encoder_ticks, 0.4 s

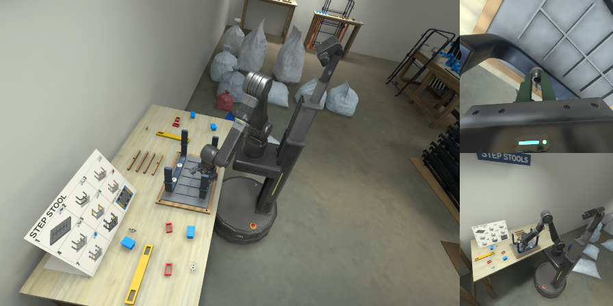R joints -65 39 101 0 41 20, 298 360 68, 0 -1 -100, 72 -70 0, 15. Torso joints 410. Base. Camera 225 1137 1047, -1 -73 -68, -98 -13 16
1306,2487,3194,2045,2513,2270,15,410,0,0,2048

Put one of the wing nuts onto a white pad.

1307,2488,3193,2047,2514,2437,0,410,0,0,2048
